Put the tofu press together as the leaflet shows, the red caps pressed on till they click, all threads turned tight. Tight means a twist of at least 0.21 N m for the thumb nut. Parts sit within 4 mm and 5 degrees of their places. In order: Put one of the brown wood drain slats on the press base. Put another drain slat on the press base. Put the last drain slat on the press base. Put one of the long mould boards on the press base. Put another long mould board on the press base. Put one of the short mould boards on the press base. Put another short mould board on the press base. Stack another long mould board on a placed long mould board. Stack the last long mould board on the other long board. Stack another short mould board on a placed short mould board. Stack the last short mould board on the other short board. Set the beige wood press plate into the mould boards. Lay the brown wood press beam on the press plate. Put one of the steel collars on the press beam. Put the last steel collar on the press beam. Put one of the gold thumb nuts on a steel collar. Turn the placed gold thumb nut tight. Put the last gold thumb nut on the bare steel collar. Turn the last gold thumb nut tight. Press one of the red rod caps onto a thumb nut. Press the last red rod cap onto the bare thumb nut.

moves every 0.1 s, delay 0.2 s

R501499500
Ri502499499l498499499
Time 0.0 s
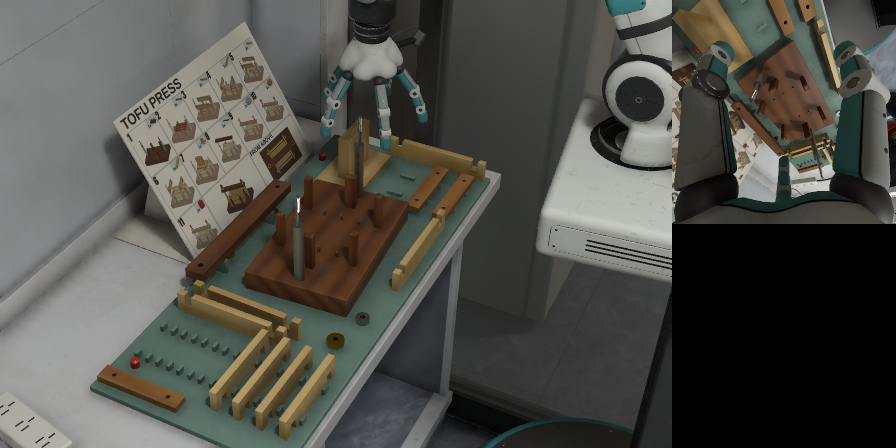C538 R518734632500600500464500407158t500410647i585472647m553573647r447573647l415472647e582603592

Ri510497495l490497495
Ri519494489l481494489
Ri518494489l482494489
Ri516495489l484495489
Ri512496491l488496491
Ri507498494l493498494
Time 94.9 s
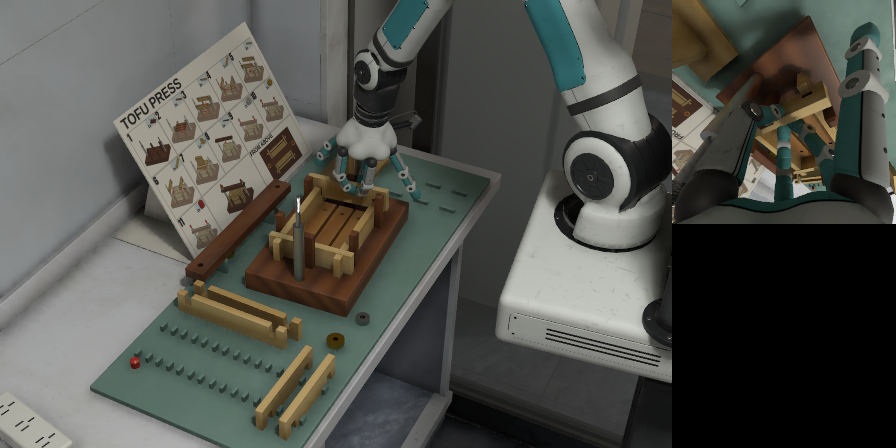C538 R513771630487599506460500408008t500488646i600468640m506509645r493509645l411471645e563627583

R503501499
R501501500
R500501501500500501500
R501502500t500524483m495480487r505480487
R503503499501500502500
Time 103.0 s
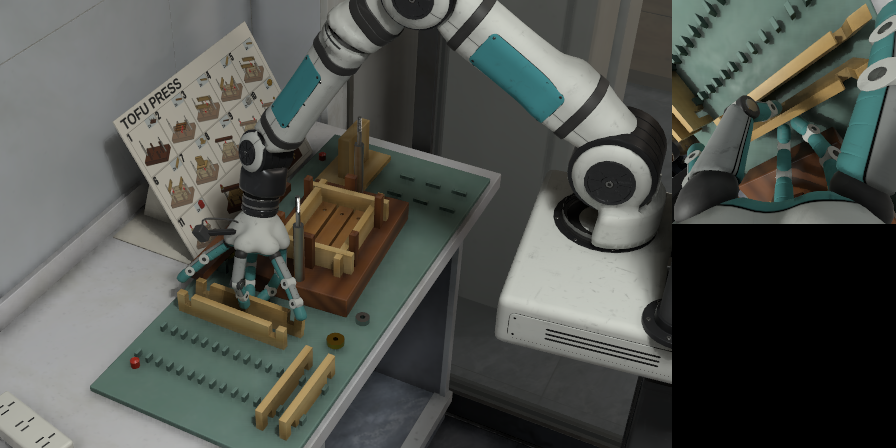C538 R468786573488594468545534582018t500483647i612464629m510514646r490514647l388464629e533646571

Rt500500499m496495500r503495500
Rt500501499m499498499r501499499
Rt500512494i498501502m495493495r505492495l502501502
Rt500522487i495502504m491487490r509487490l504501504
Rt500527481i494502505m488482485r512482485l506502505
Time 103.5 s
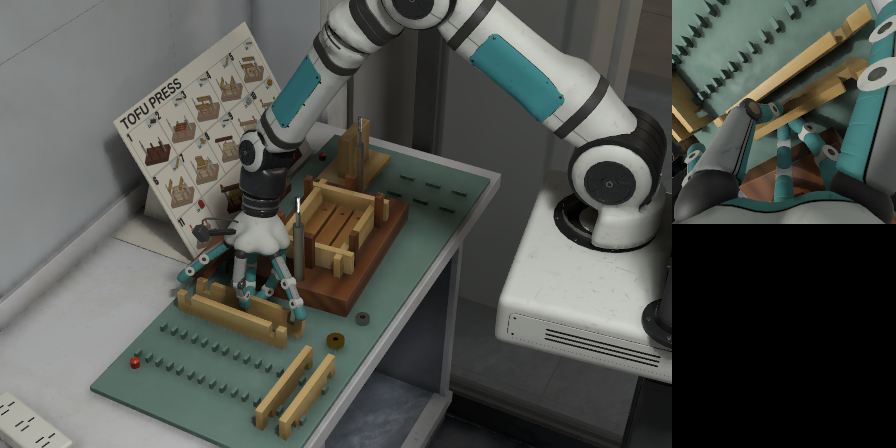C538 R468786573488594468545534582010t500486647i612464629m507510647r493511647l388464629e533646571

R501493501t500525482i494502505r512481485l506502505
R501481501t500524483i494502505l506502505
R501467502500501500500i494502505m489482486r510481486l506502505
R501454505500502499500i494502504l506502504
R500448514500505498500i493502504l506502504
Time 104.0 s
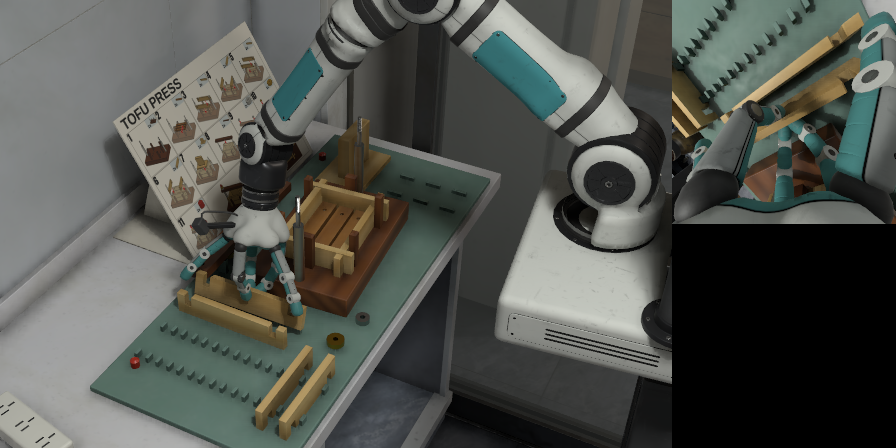C538 R468778574488594468546534582008t500489646i604467637m506510646r494511646l396466636e536641569

R498449525500509496500i493502504l506502504
R497458536501513495500i493502504l507502504
R496469546502518493500
R496479552502521492500i494502503m490481486l506502503
R496485555502522493500i495502503l505502503
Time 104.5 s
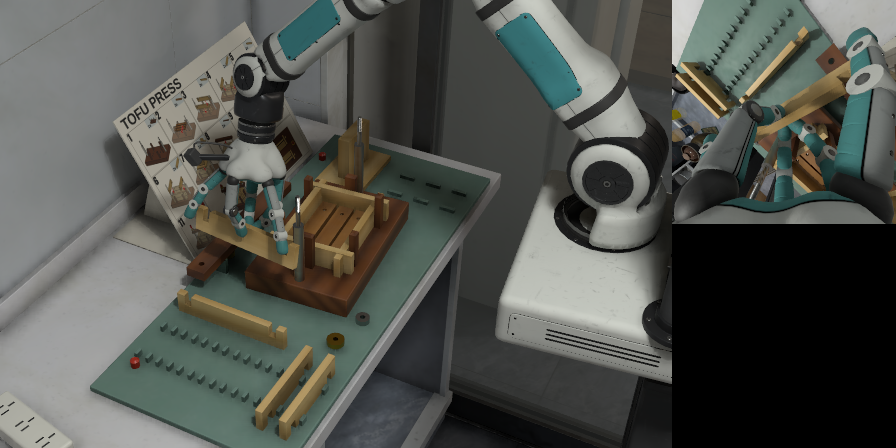C538 R467755589489595472564528571008t500489646i594470642m506510646r494510646l405469642e546632571

R502489554502524493500
R510488549503527492500
R521488538504529492500
R533487524504530493500
R544487509504529494500
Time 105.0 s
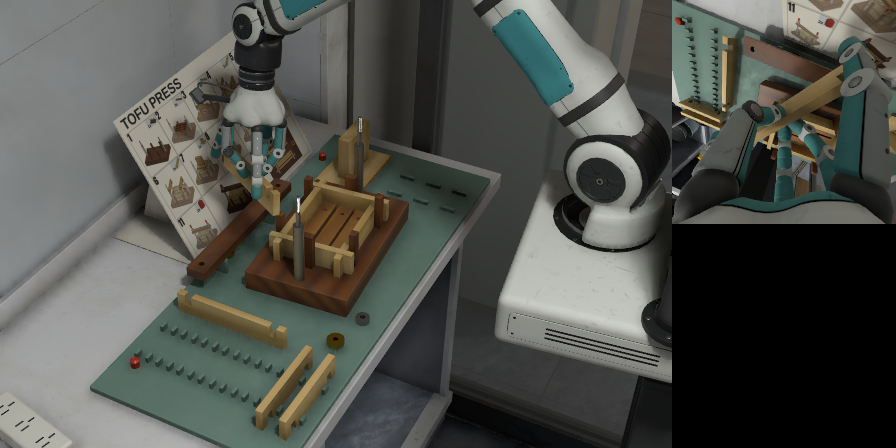C538 R470748617492598481594514532008t500489646i589471645m506510646r494510646l410471645e548634579

R551488495504527494500r509480486
R554490486504525495500
R555493482504524496500
R552502481503522496500
R548515483503519497500
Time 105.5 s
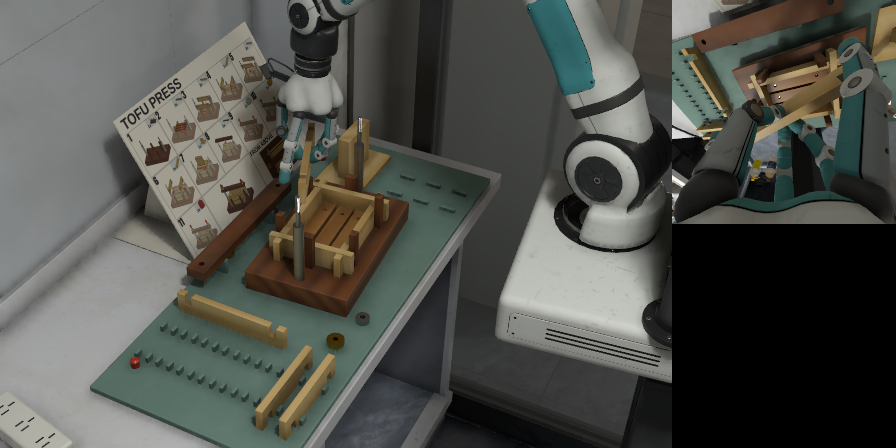C538 R497743615494599492598504482008t500488646i589471645m506510646r493510646l410471645e566620570

R536526487502515497500
R520531493501508498500m491480486
R509529497500503499500
R503522499
R501513499
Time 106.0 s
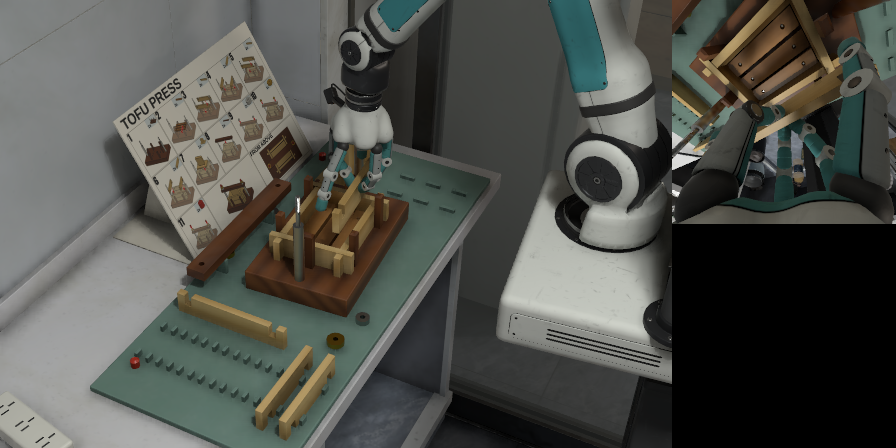C538 R513756609497600496592501460008t500488646i589471645m507510646r493510646l410471645e569618569

R501505499
hold
hold
R503501499502501502500
R504503499503503503500
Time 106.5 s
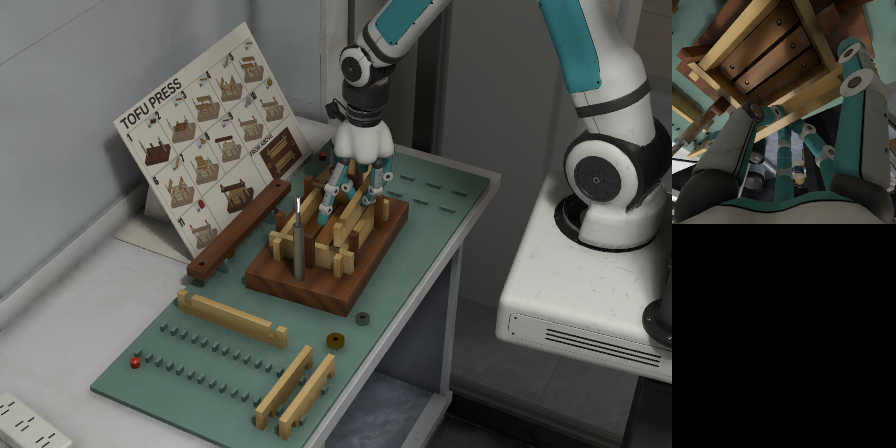C538 R513760609497600496592501460008t500488646i589471645m507510646r493510646l410471645e567619570

R504504499m492480486r508479486
R502505499
R501507500
R501508500
R501507500
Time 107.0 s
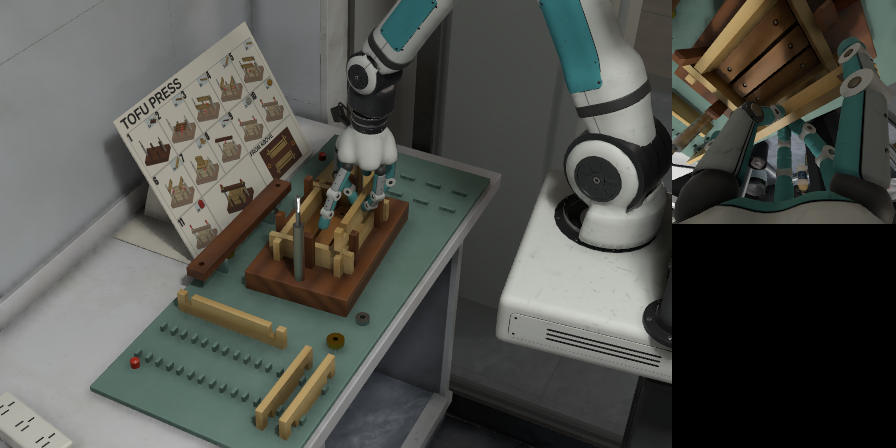C538 R514763608494600498591505458008t500488646i589471645m507510646r493510646l410471645e566620570

R501506500
R501504500
R501502500
hold
hold
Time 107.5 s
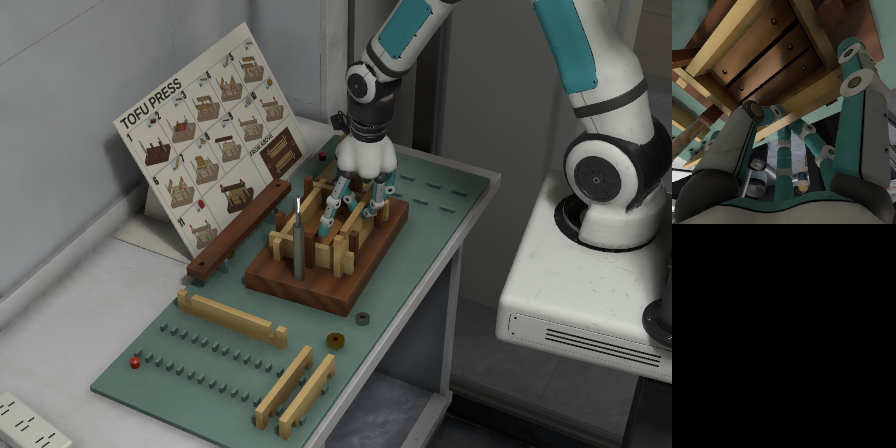C538 R514766608494600498591505458008t500488646i589471645m507510646r493510646l410471645e564621572

R501500500t500513493m496489494r504489494
Rt500501500m500499500r500499500
Rt500499500m500501500r500501500
Rm501501500r499501500
Rt500500499
Rt500499499m501500499r499500499
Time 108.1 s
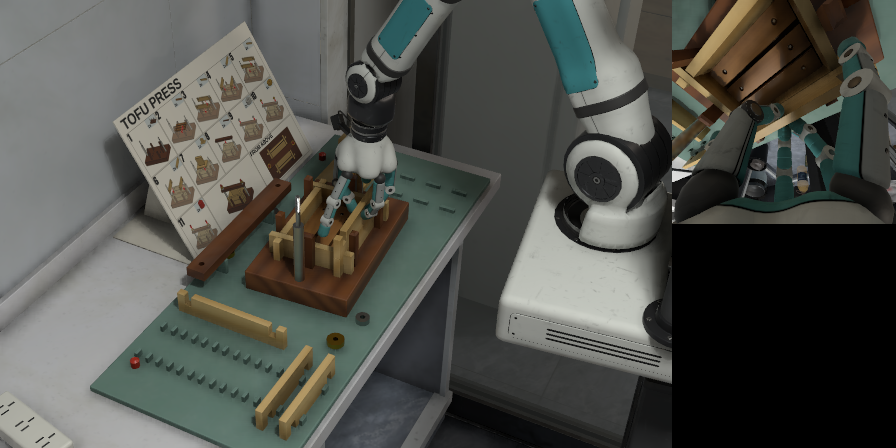C538 R514766608494600498591505458012t500486647i589471645m507512647r493512647l410471645e564621572

Rt500495499i502499499m503503499r497503499l498499499
R501497500t500494500i512496493m504505500r496504500l488496493
R501487500t500495500i516495490m504504500l484495490
R501474499t500498500i516495489m502502501r498502501l484495489
R500459499500499500500i512496491l489496491
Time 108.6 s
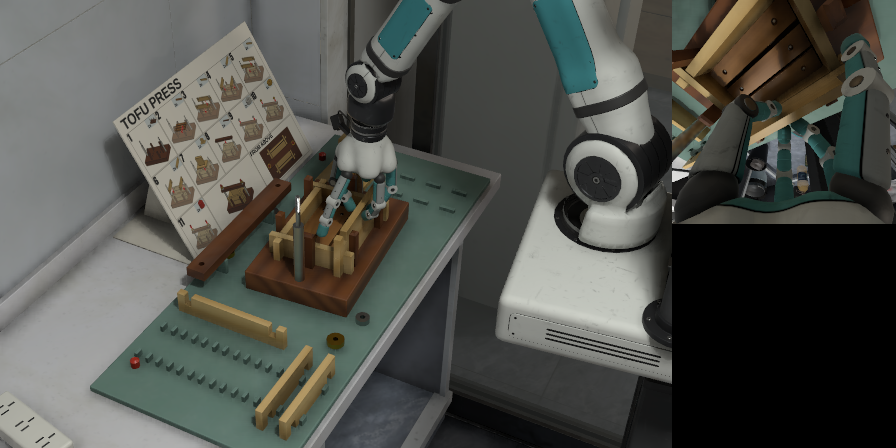C538 R514764608494600498591505458022t500480646i598469641m511515646r489515646l401468640e566620571

R499449498500498500500i508497493l492497493
R493444494501494500500i506498495l494498495
R486447488501488499500i504498497
R475460480501479499500
R465475472501472499500
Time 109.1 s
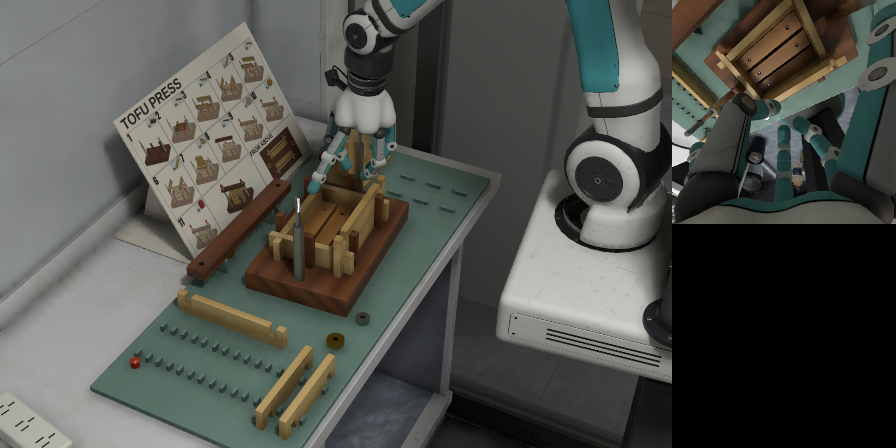C538 R511738605494600499594505467023t500480646i612464630m512516647r489516647l387463629e579612559

R460491468501468499500
R459502467501466499500
R459507466501466499500
R459508466501466499500
R460508466500466499500
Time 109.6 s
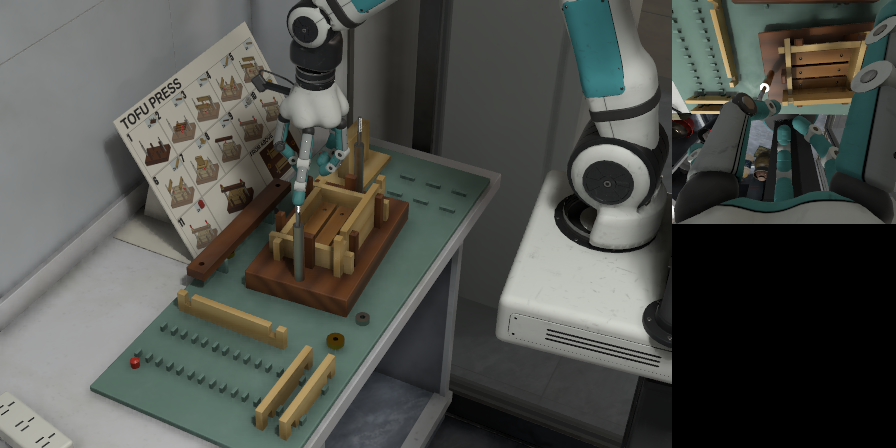C538 R489733588497600500596503527023t500480646i613463629m512516647r489516647l387464629e570615556

R460510467500467500500
R461517468500468500500
R464526470500470500500
R472538477500476500500
R481548484500483500500
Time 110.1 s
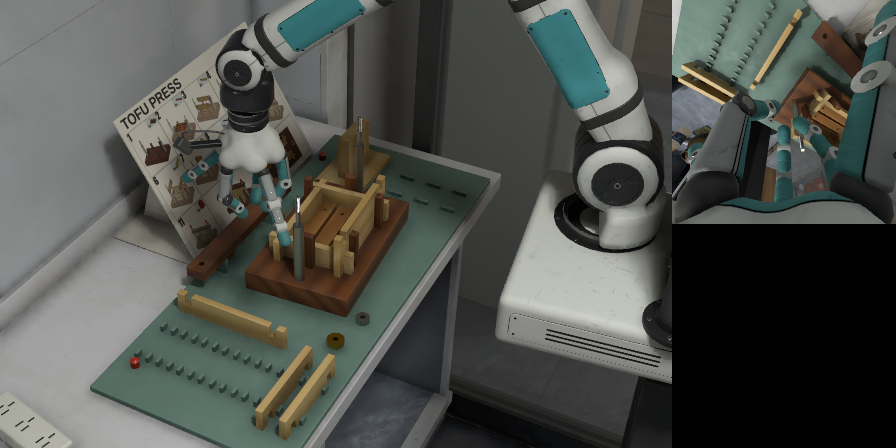C538 R467742570500600500562500578023t500480646i613463629m512516647r489516647l387464629e551624554

R489554491499490501500
R495554496499495501500
R500547499
R502539501
R502528501
